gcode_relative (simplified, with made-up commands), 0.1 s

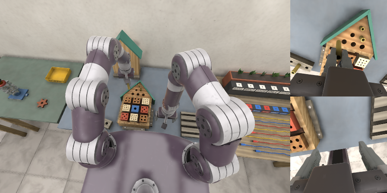R 298 -82 977, 0 0 -100, 0 -100 0, 94. L 518 181 1020, 0 1 -100, 10 -99 -1, 15. Base. Camera 9 8 1760, 49 5 -87, 11 -99 0

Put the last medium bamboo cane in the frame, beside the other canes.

T1 G91 G1 X0.0 Y-0.4 Z0.0
T2 G91 G1 X6.4 Y-11.7 Z-10.6 A-0.1 B-0.2 C-1.4 S0.4
